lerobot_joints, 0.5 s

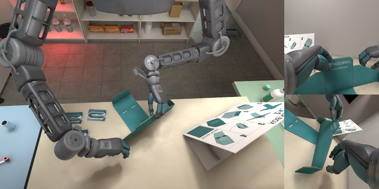R joints 43 32 -64 71 102 -53 -93, 543 -92 75, 20 20 -96, -20 97 16, 30, tips 15 25 124, 21 69 126, 4 69 125, -13 70 122. L joints 11 33 -72 119 -45 -83 122, 406 59 139, 57 -28 -78, -74 -58 -34, 0, tips 17 -56 119, 21 -68 124, 4 -66 125, -12 -65 122. Torso joints 529. Camera 660 -44 745, -51 10 -86, 9 99 7
{"right_j1.pos": 43.0, "right_j2.pos": 32.4, "right_j3.pos": -63.6, "right_j4.pos": 71.4, "right_j5.pos": 101.6, "right_j6.pos": -53.3, "right_j7.pos": -92.7, "right_grip.pos": 31, "right_thumb_x.pos": 15.3, "right_thumb_y.pos": 24.8, "right_thumb_z.pos": 124.3, "right_index_x.pos": 21.0, "right_index_y.pos": 69.2, "right_index_z.pos": 125.6, "right_middle_x.pos": 4.2, "right_middle_y.pos": 69.4, "right_middle_z.pos": 125.4, "right_ring_x.pos": -12.6, "right_ring_y.pos": 69.8, "right_ring_z.pos": 121.5, "left_j1.pos": 11.1, "left_j2.pos": 32.9, "left_j3.pos": -72.0, "left_j4.pos": 119.2, "left_j5.pos": -44.7, "left_j6.pos": -83.1, "left_j7.pos": 121.8, "left_grip.pos": 0, "left_thumb_x.pos": 17.1, "left_thumb_y.pos": -55.6, "left_thumb_z.pos": 119.1, "left_index_x.pos": 20.6, "left_index_y.pos": -68.3, "left_index_z.pos": 124.4, "left_middle_x.pos": 4.2, "left_middle_y.pos": -65.6, "left_middle_z.pos": 124.7, "left_ring_x.pos": -12.4, "left_ring_y.pos": -64.6, "left_ring_z.pos": 121.5, "t1.pos": 529.0}

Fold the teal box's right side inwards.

{"right_j1.pos": 34.4, "right_j2.pos": 43.6, "right_j3.pos": -63.0, "right_j4.pos": 86.4, "right_j5.pos": 98.2, "right_j6.pos": -44.0, "right_j7.pos": -81.8, "right_grip.pos": 32, "right_thumb_x.pos": 15.2, "right_thumb_y.pos": 24.1, "right_thumb_z.pos": 125.0, "right_index_x.pos": 21.0, "right_index_y.pos": 69.4, "right_index_z.pos": 125.6, "right_middle_x.pos": 4.2, "right_middle_y.pos": 69.6, "right_middle_z.pos": 125.5, "right_ring_x.pos": -12.8, "right_ring_y.pos": 70.2, "right_ring_z.pos": 121.5, "left_j1.pos": 10.8, "left_j2.pos": 32.7, "left_j3.pos": -72.1, "left_j4.pos": 118.7, "left_j5.pos": -44.2, "left_j6.pos": -83.0, "left_j7.pos": 122.1, "left_grip.pos": 0, "left_thumb_x.pos": 12.1, "left_thumb_y.pos": -58.6, "left_thumb_z.pos": 118.0, "left_index_x.pos": 20.7, "left_index_y.pos": -60.3, "left_index_z.pos": 122.4, "left_middle_x.pos": 4.4, "left_middle_y.pos": -57.8, "left_middle_z.pos": 121.9, "left_ring_x.pos": -11.6, "left_ring_y.pos": -59.9, "left_ring_z.pos": 119.9, "t1.pos": 528.4}
